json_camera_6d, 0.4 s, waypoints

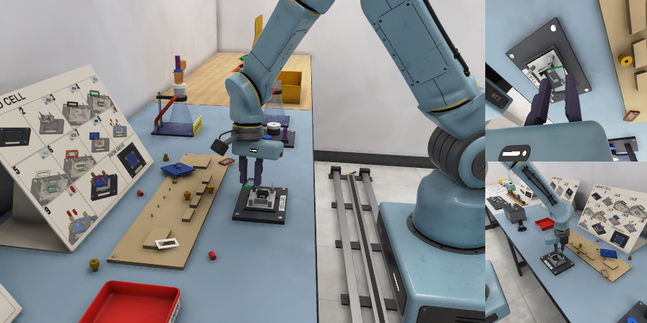R 7 36 898, -3 96 26, -91 -13 40, 22. Base. Camera 459, 1 -92 -40
{"arm": {"position": [0.007, 0.036, 0.898], "rotation": [-0.418, 0.229, -0.879, -0.908, -0.132, 0.397], "gripper": 0.022}, "base": [0.000, 0.000, 0.000]}

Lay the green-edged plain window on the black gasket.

{"arm": {"position": [0.031, 0.051, 0.905], "rotation": [-0.138, 0.225, -0.964, -0.990, -0.069, 0.126], "gripper": 0.016}, "base": [0.000, 0.000, 0.000]}
